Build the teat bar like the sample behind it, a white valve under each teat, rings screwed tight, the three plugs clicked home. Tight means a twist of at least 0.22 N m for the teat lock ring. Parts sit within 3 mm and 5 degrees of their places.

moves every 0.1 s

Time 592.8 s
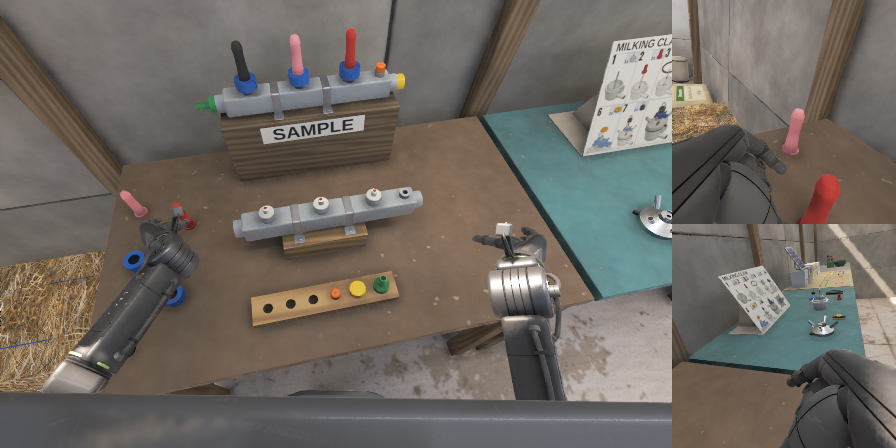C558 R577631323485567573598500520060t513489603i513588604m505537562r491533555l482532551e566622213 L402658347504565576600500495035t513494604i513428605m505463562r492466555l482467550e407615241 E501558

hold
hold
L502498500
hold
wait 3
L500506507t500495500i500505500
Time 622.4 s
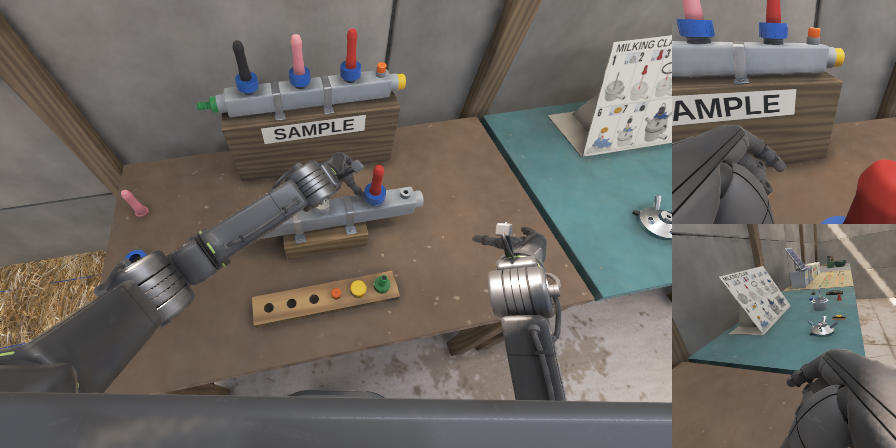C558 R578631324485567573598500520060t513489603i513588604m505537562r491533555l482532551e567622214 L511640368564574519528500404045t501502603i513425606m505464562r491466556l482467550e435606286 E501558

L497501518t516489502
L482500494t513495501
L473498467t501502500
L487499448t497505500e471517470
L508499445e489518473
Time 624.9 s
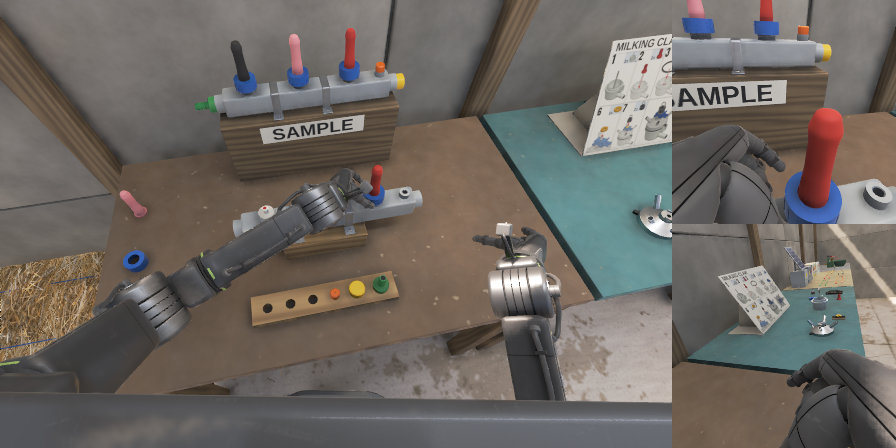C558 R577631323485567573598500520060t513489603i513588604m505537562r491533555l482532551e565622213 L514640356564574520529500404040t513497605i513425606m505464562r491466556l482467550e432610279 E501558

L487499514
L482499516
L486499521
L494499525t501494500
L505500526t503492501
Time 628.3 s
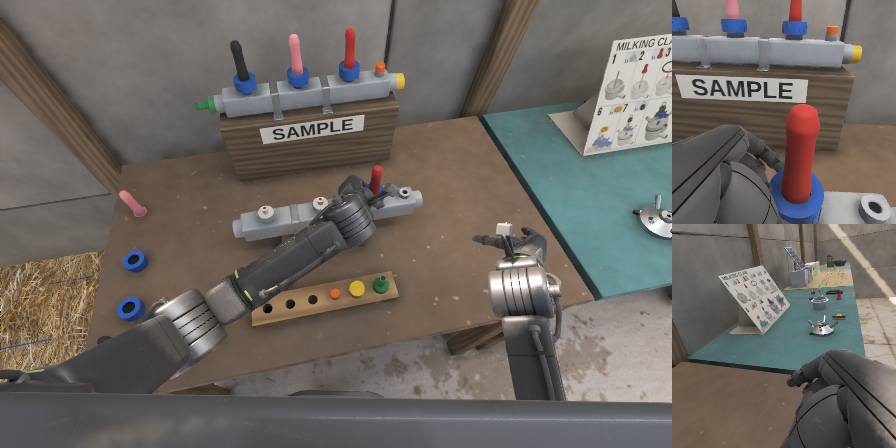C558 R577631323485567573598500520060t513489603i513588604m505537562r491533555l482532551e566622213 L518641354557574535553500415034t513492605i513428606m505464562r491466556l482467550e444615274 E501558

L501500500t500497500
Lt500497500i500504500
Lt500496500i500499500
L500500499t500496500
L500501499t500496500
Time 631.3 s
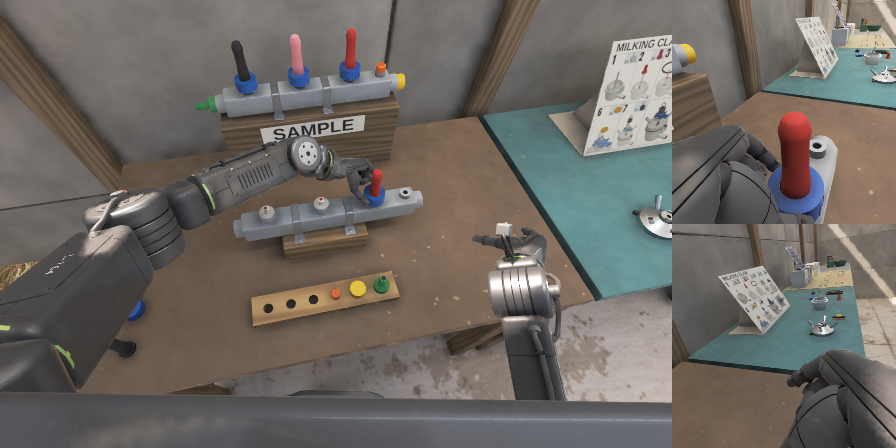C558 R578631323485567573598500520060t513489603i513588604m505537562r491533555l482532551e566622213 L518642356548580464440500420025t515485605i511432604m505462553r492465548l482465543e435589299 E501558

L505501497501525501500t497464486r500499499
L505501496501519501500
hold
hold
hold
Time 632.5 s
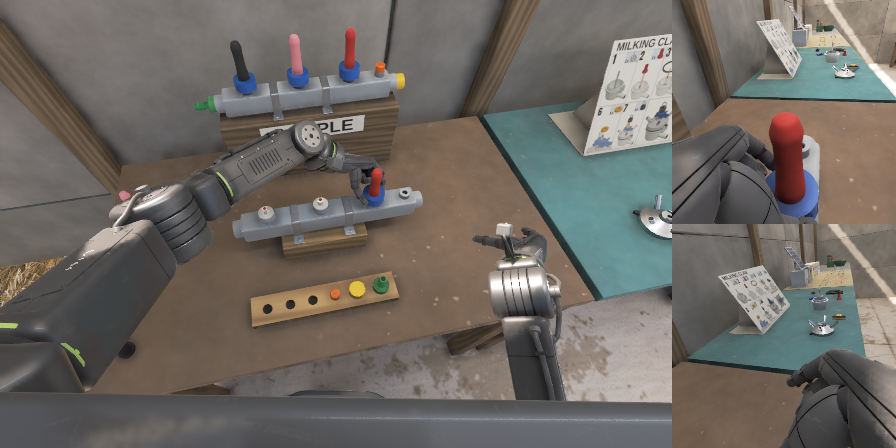C558 R577631323485567573598500520060t513489603i513588604m505537562r491533555l482532551e566622213 L518642355539581457426500433029t516488605i511430604m505462553r492464547l482465543e443588300 E501558

Lt500502500i500498500
Lt499510499i501492500m500501503r500501503l500501503
Lt498510500i501490501m500502506
Lt497507500i501494501m500502506r500502506l500502505
Li501500500m500500506r500500503
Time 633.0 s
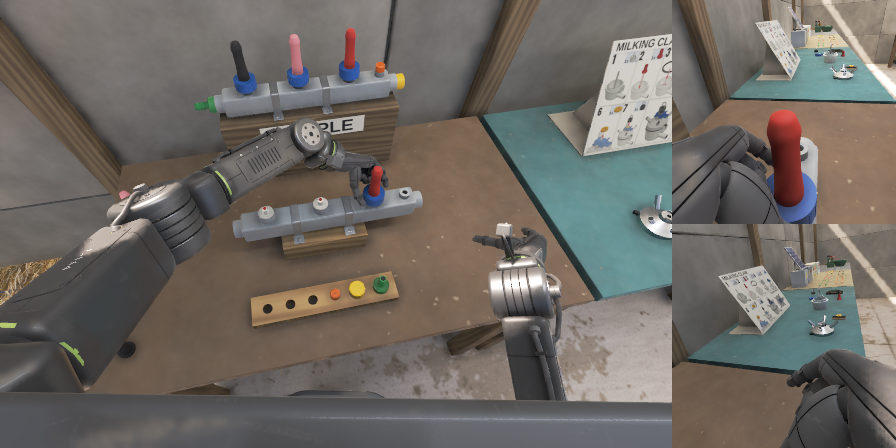C558 R577631323485567573598500520060t513489603i513588604m505537562r491533555l482532551e566622213 L518641355539581457425500434043t514497605i512420605m505464558r492465550l482466546e442587301 E501558

Li501504500r500499503l500500502
Li501503500r500500502l501500501
L499498499t500501500i501500500m500500501l501500501
L496492503i500499500m500500501e498493504
L491486506500499500500r500501501l500500502
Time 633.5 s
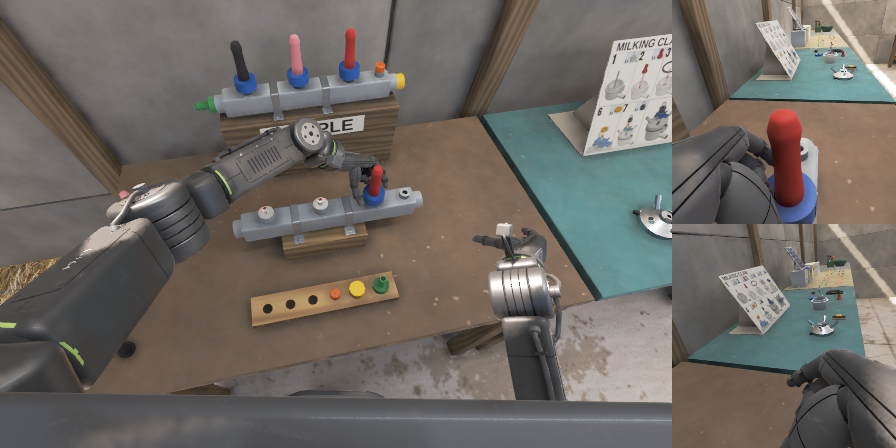C558 R577631323485567573598500520060t513489603i513588604m505537562r491533555l482532551e566622213 L518640355539581456425500434043t513498605i513423605m505463562r492465554l482467549e442587301 E501558

L479480509500495499500
L466479509500491498500
L450481507501485498500r500500501
L440486504501481497500
L436492501501478497500e433496478
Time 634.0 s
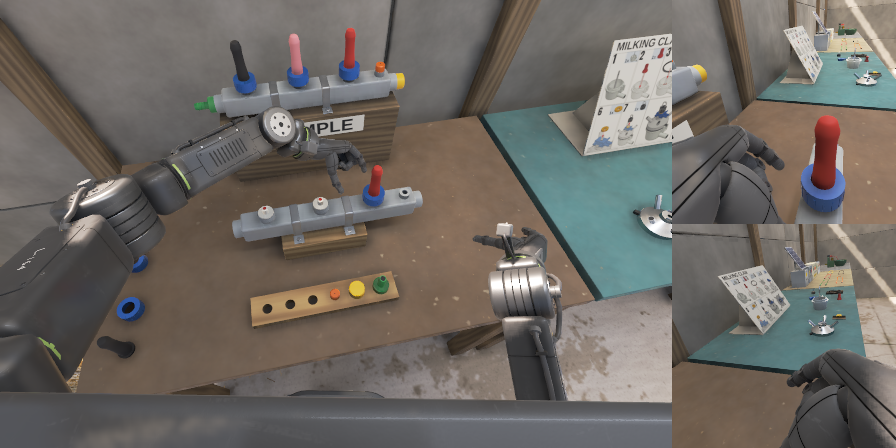C558 R577631323485567573598500520060t513489603i513588604m505537562r491533555l482532551e566622213 L504633359546581463436502423043t513499605i513422605m505463562r492466555l482467550e425584299 E501558

L438496499501477497500
L441499498501477497500
L445501497501476497500
L448502496501476497500
L450503496501476496500
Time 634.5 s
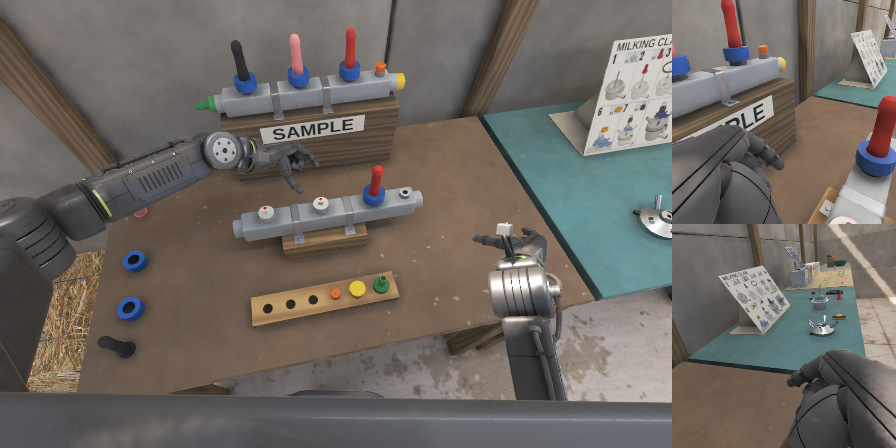C558 R577631323485567573598500520060t513489603i513588604m505537562r491533555l482532551e566622213 L481633360559579483465506406043t513499605i513422605m505463562r492466556l482467550e402582288 E501558

L452504495501476496500
L453505495501476496500
L456505495501476497500
L457505495501476497500
L458505495501476497500
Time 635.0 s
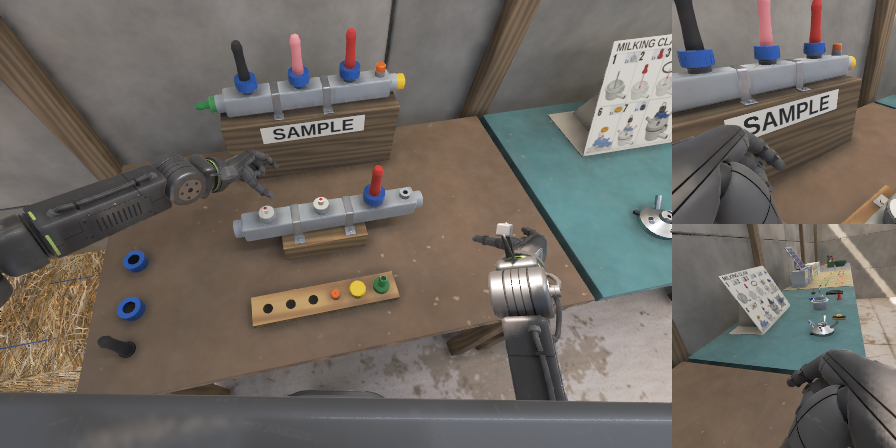C558 R577631323485567573598500520060t513489603i513588604m505537562r491533555l482532551e566622213 L462635359564576505499508400043t513499605i513422605m505463562r492466556l482467550e391582276 E501558

L457506495501476497500
L457507496501475497500
L457507496502475497500
L458507496502475497500
L458508496502475497500
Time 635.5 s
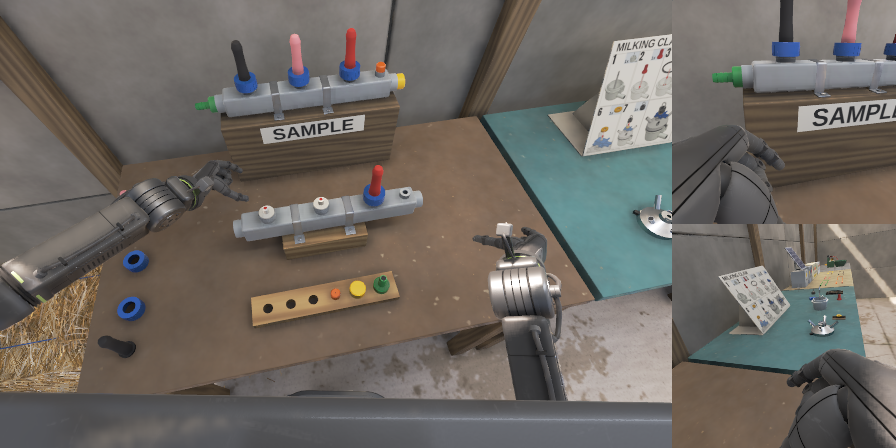C558 R577631323485567573598500520060t513489603i513588604m505537562r491533555l482532551e566622213 L444637358562573528532508406043t513499605i513422605m505463562r492466556l482467550e388591261 E501558

L459508495501475497500
L459509495501475497500e507520472
L458509495501475497500e509520475
L459510495501475498500e511520477
L459510495501475498500e514520479
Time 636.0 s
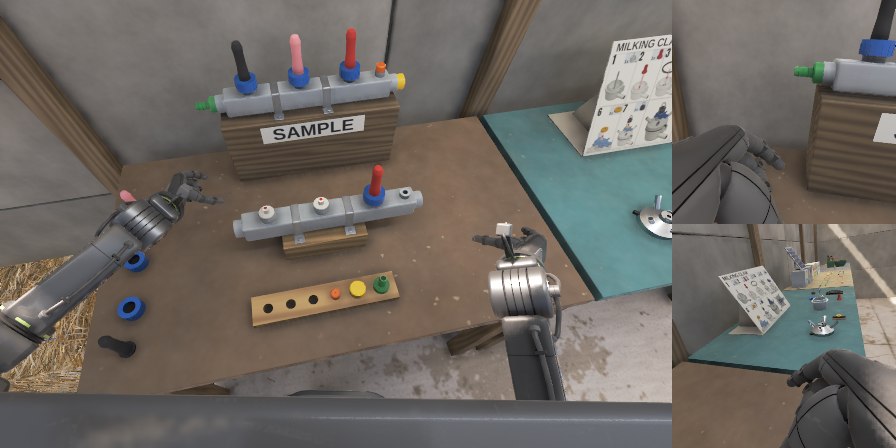C558 R577631323485567573598500520060t513489603i513588604m505537562r491533555l482532551e566622213 L427641358552570549563508422043t513499605i513422605m505463562r492466556l482467550e390599250 E501558

L459510495501475497500e515520482
L458511495502475497500e517519484
L457511495501474497500e517519488
L456512495501475498500e518517491
L456512495501475497500e518516494
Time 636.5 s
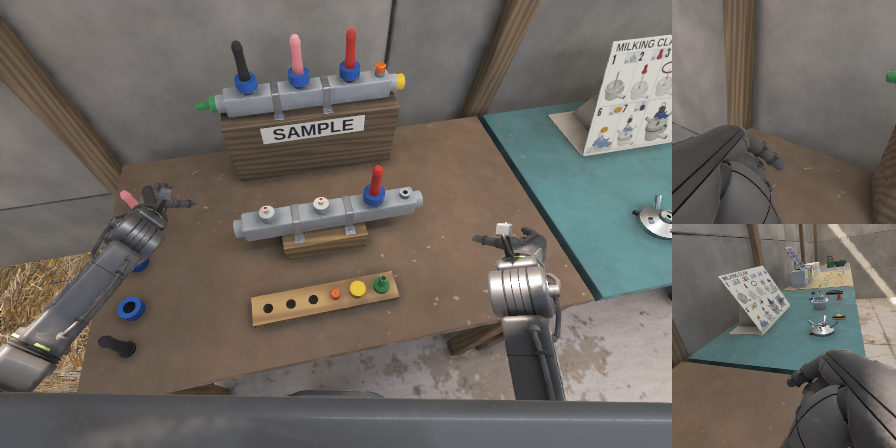C558 R577631323485567573598500520060t513489603i513588604m505537562r491533555l482532551e566622213 L408645356535567565586506449043t513499605i513422605m505463562r492466556l482467550e396606243 E501558

L454512495501475497500e518515498
L452513495501475497500e517513501
L449514496501475497500e516511505
L447515496501476498500e514509510
L446517497501477498500e513507514
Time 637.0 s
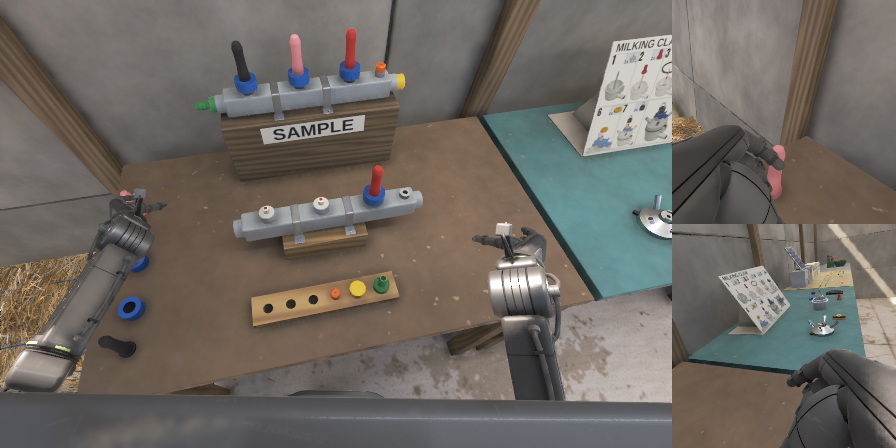C558 R577631323485567573598500520060t513489603i513588604m505537562r491533555l482532551e566622214 L387650355513565575598502481043t513499605i513422605m505463562r492466556l482467550e402611243 E501558

L447518498500479498500
L456518501500483498500
L468516503500488498500
L482511503500493499500
hold
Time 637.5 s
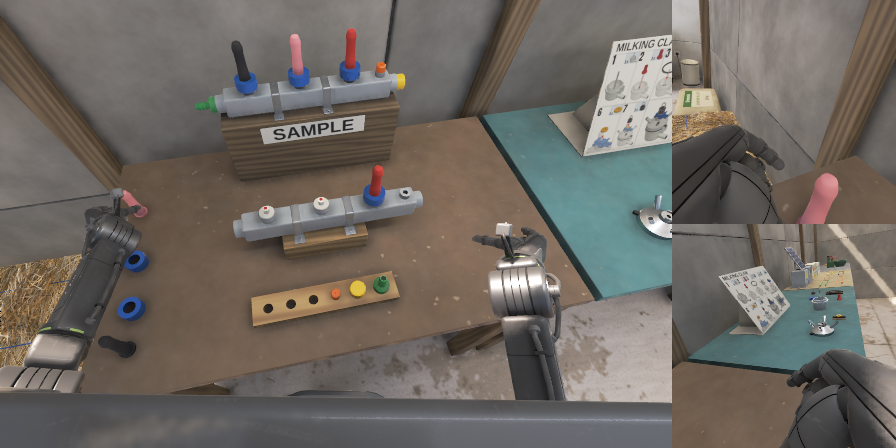C558 R577631323485567573598500520060t513489603i513588604m505537562r491533555l482532551e566622213 L369657355498564576600500502043t513499605i513422605m505463562r492466556l482467550e405612250 E501558

hold
L501501499500499500500
hold
hold
hold
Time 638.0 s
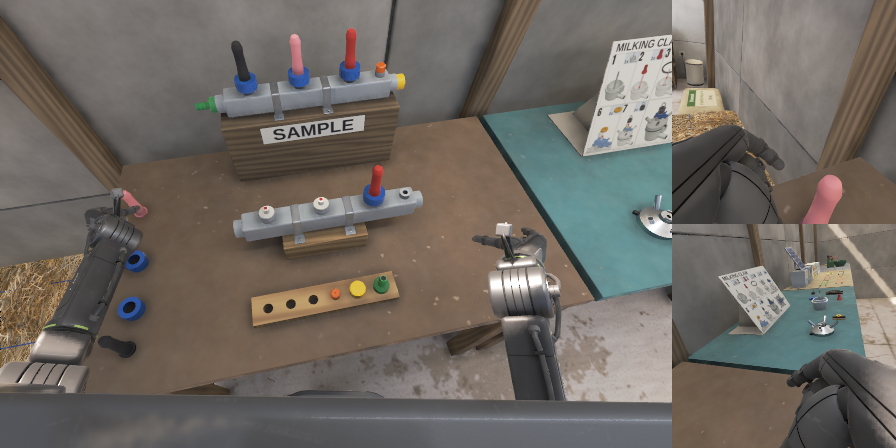C558 R577631323485567573598500520060t513489603i513588604m505537562r491533555l482532551e566622213 L368658356497564576600500504043t513499605i513422605m505463562r492466556l482467550e406612251 E501558

L501503506t500496500i500505500
L501507511
L501511516i500505500
L501514516t500497500i500505500
L501515515t500497500i500505500
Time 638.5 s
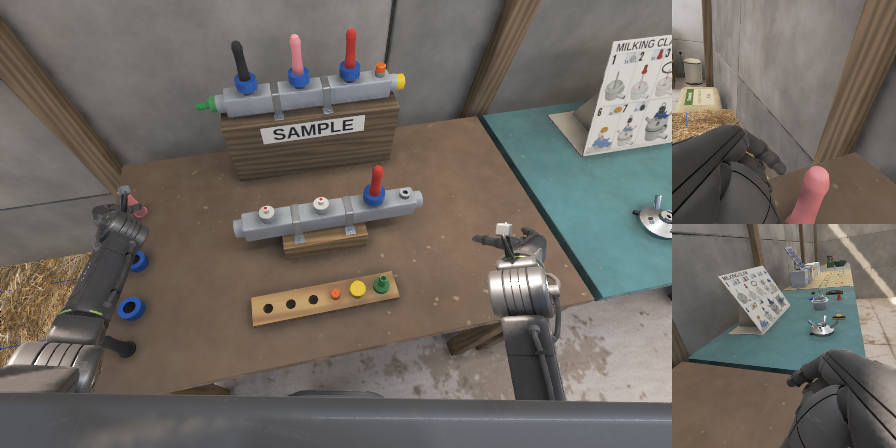C558 R577631323485567573598500520060t513489603i513588604m505537562r491533555l482532551e566622213 L368662361497564576600500504035t513494605i513429605m505463562r492466556l482467550e409612257 E501558

L501515513i500505500
L501513510t500497500i500505500
L501511507t500497500i500505500
L501509504t500496500i500505500
L501507502t500496500i500505500
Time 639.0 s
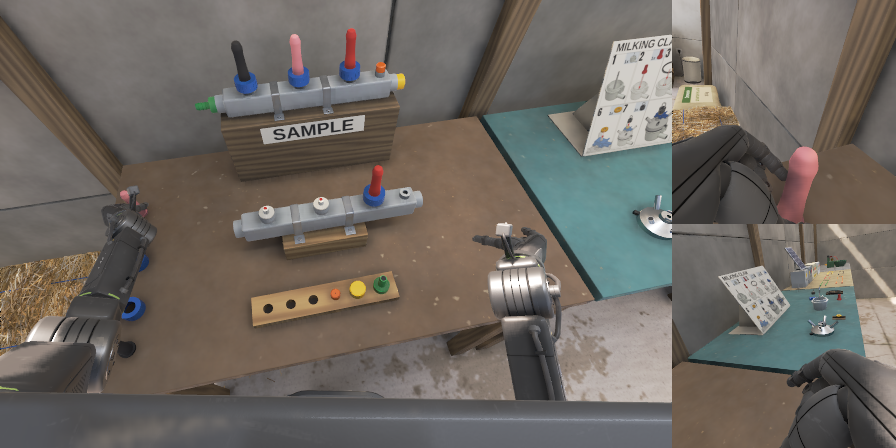C558 R577631323485567573598500520060t513489603i513588604m505537562r491533555l482532551e566622213 L369667365497564576600500504027t513490605i513437605m505463562r492466556l482467550e413611265 E501558

L501505500t500496500i500505500
L500503499t500496500i500505500
L500501499t500495500i500505500
Lt500495500i500505500
Lt499495500i500505500
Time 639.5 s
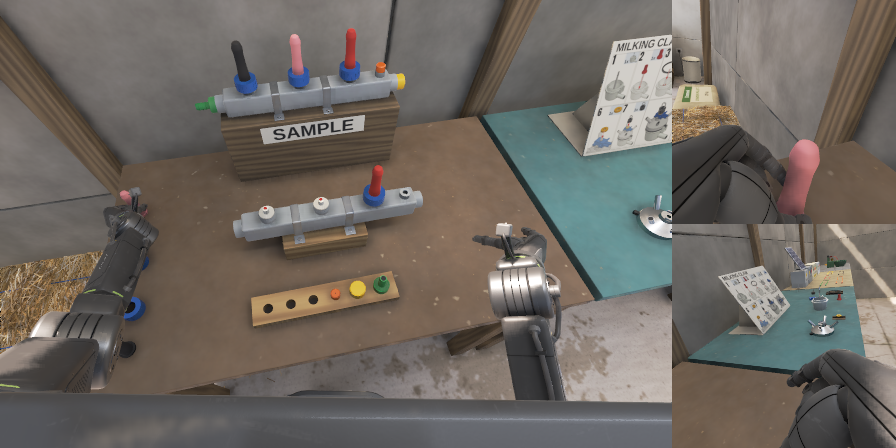C558 R577631323485567573598500520060t513489603i513588604m505537562r491533555l482532551e566622213 L368668365497564576600500504017t513483605i513444605m505463562r492466556l482467550e414611267 E501558

Lt499495500i500505500
Lt500495500i501506500
Lt500495500i500506500
Lt500498499i500502499
Lt501494498i501506497m500500499r500500499l500500499
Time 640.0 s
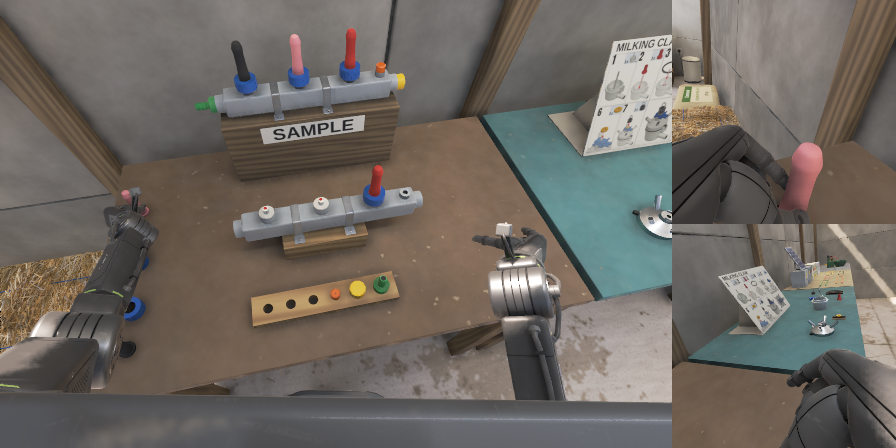C558 R577631323485567573598500520060t513489603i513588604m505537562r491533555l482532551e566622213 L368668365497564576600500504012t512480605i513448606m505463562r492466556l482467550e414611267 E501558

Lt501489497i502510496m500500497r500500497l500500498
Lt501487497i502512496l501500498
Lm500500497l501500498
Lm500500497r500500498l501500498
L501498499r500500498
Lm500500497r500500498l500500498
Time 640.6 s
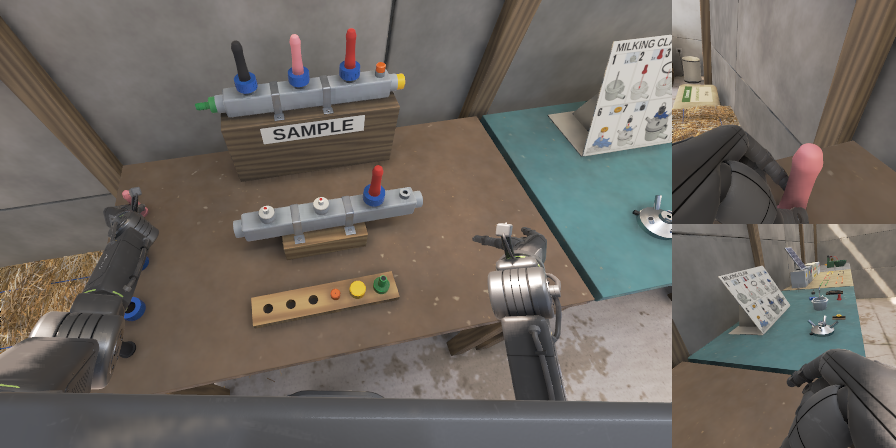C558 R577631323485567573598500520060t513489603i513588604m505537562r491533555l482532551e566622213 L369668365497564576600500504009t512478604i513450605m506463557r492466551l483467547e414611267 E501558

hold
L501499499i501509497m500500498r500500498l500500498
Lm500500498r500500498
hold
Lm500500498r499499498l500499498
L503494499
L507486499500501500500
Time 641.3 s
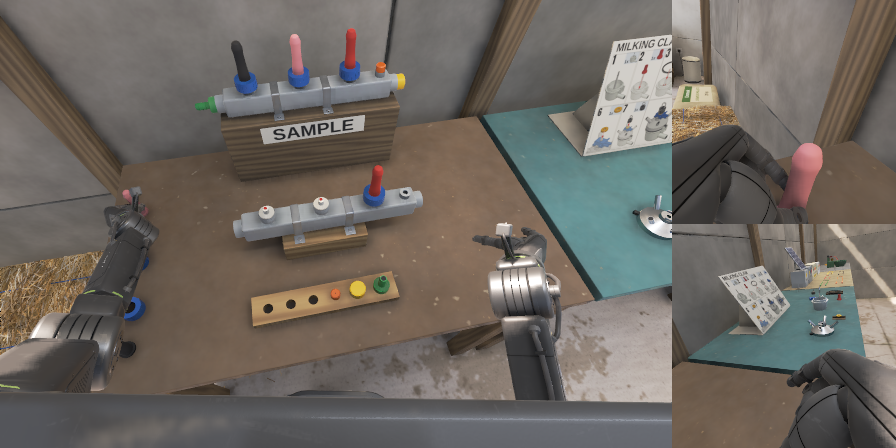C558 R577631323485567573598500520060t513489603i513588604m505537562r491533555l482532551e566622213 L369668365497565576600500504008t512477604i513450605m506463553r491466548l482466543e414611266 E501558

L518476497500503500500e491505479
L533469495500506500500e490508471
L547466494500509500500m500499499r500499499l500499500e492509468
L556467493501510500500e496509470
L561468492501512500500e498507474
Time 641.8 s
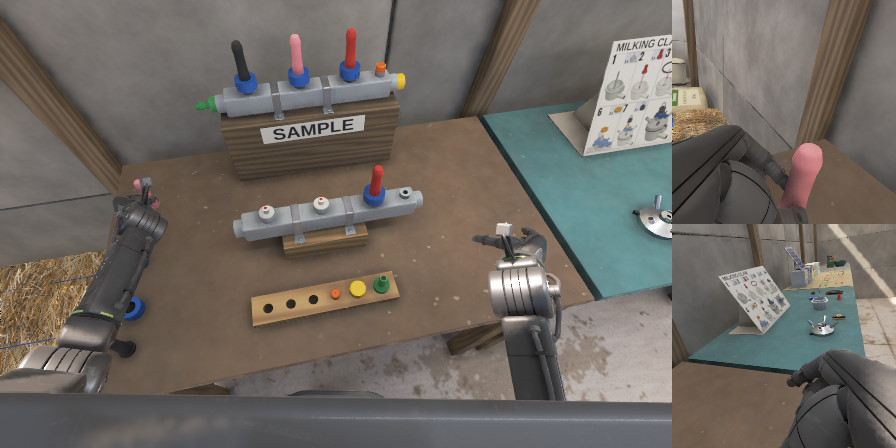C558 R577631323485567573598500520060t513489603i513588604m505537562r491533555l482532551e566622213 L385656363504565576600500495008t512477604i513450605m506462552r491465547l482465543e411614256 E501558

L563470492501513500500e499505478
L563471492500514499500e499504482
L563473492500515499500e499503486
L564474492500516500500e500503489
L564474493500517500500e501502492
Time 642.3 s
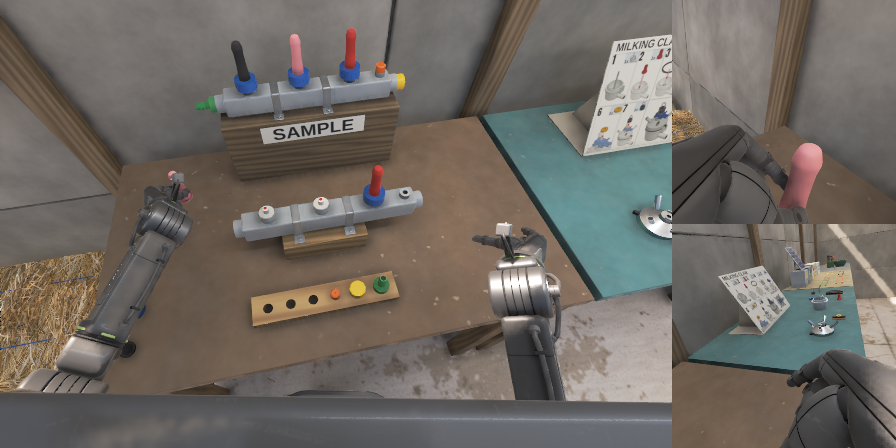C558 R577631323485567573598500520060t513489603i513588604m505537562r491533555l482532551e566622213 L410644360519565574597500475009t512477604i513450605m506462552r491465547l482465543e411616248 E501558

L564475492501517500500e502502495
L565476492501517499500e503502498
L565477492501517499500e504502501
L565478491500517500500e506502504
L565479491500517500500e508503507
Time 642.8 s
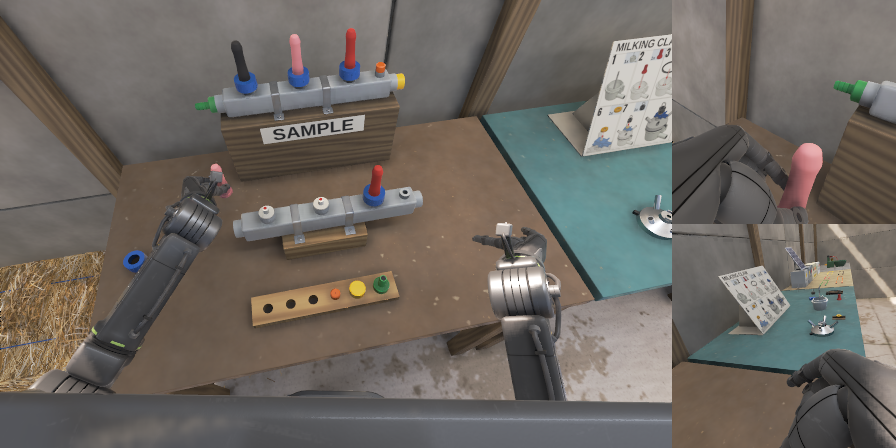C558 R577631323485567573598500520060t513489603i513588604m505537562r491533555l482532551e566622213 L437635357535565568589500454009t512477604i513450605m506462552r491465547l482465543e412617248 E501558

L565479491500516500500e511503509
L565480491500516499500e514504510
L566482490500515499500e517505511
L566484489501514500500e520505512
L566486488501513500500e523506512
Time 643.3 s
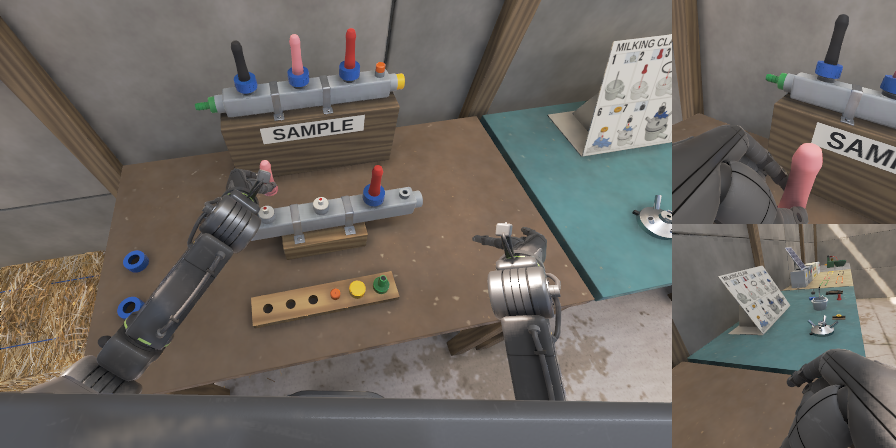C558 R577631323485567573598500520060t513489603i513588604m505537562r491533555l482532551e566622213 L464628353549565559577500436009t512477604i513450605m506462552r491465547l482465543e418619252 E501558

L565488488500512500500e526506512
L563491488500511500500e529506511
L554497489500509499500e527506508
L542503491500507499500e521505504
L527506493e514503501
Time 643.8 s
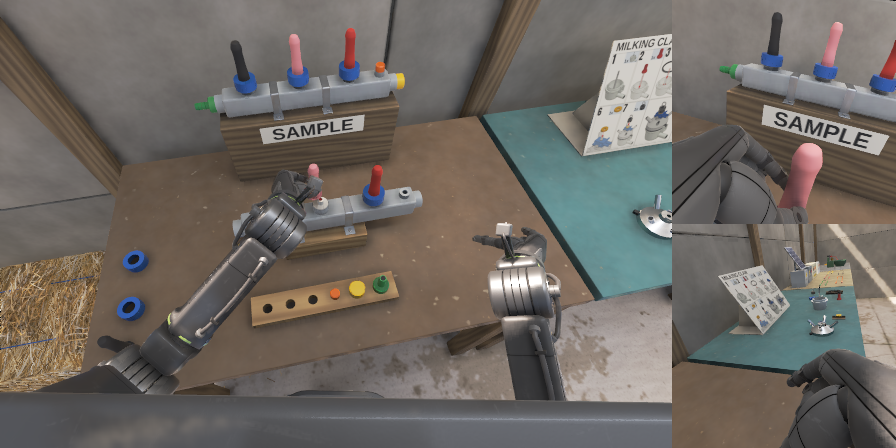C558 R577631323485567573598500520060t513489603i513588604m505537562r491533555l482532551e566622213 L487627349556564552568500427009t512477604i513450605m506462552r491465547l482465543e429621255 E501558

L514504496
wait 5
L499500499
hold
hold
L497503499
